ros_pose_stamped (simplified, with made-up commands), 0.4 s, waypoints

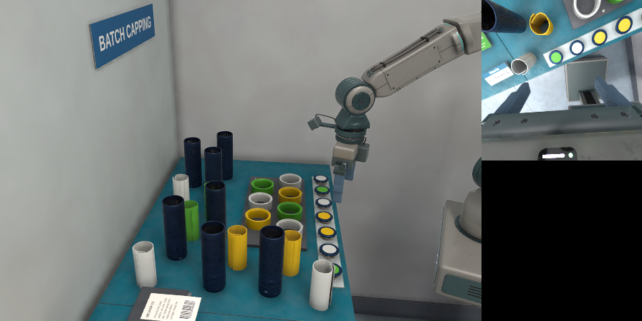R 413 228 258, 0 0 -100, 0 -100 0, 110. Base. Camera 247 1154 756, 39 -82 -43, -90 -43 0
pose: {position: {x: 0.4128, y: 0.2280, z: 0.2583}, orientation: {x: -1.000, y: 0.000, z: -0.001, w: 0.000}}
gripper: {position: 0.1100}
base: {forward: 0.0000, left: 0.0000, turn_left: 0.000}

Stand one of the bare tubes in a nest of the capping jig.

pose: {position: {x: 0.4135, y: 0.2289, z: 0.2578}, orientation: {x: -1.000, y: 0.000, z: 0.000, w: 0.000}}
base: {forward: 0.1125, left: 0.0085, turn_left: 0.162}
